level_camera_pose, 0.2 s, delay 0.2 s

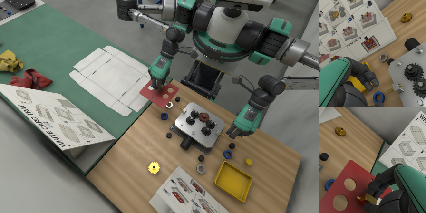R 21 600 448, 0 100 -1, -60 -1 -80, 9, tips 15 37 124, 24 61 125, 6 61 125, -10 42 56, -22 42 51. L 316 620 246, 1 100 0, 54 -1 84, 27, tips 15 -26 124, 24 -68 125, 6 -68 125, -10 -40 66, -22 -39 60. Base. Camera 766, 2 87 49, 100 -3 0
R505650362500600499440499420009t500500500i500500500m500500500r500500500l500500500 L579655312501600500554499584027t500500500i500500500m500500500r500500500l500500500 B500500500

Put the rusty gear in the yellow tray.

R504650363500600500440499420000t502518493i498488496m500491496 L568655323500600501577499564027i500501500
